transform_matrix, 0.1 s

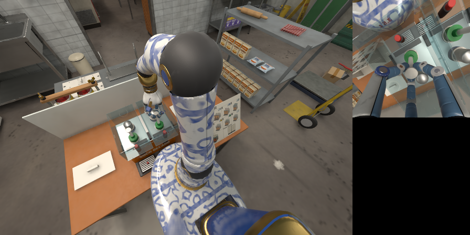R 369 25 344, -20 6 -98, 85 50 -15, 9, tips 0 -14 146, 11 6 146, -10 6 146. Base. Camera 1 116 878, 47 -27 -84, -49 -87 0
matrix: -0.482 0.852 -0.204 0.369 0.863 0.501 0.056 0.025 0.150 -0.149 -0.977 0.344; gripper: 0.009; thumb: 0.000 -0.014 0.146; index: 0.011 0.006 0.146; middle: -0.010 0.006 0.146
base: 0.000 0.000 0.000

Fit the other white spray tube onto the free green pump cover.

matrix: -0.482 0.852 -0.204 0.372 0.864 0.501 0.056 0.025 0.150 -0.149 -0.977 0.344; gripper: 0.000; thumb: 0.000 -0.006 0.143; index: 0.002 0.000 0.141; middle: 0.000 0.000 0.141
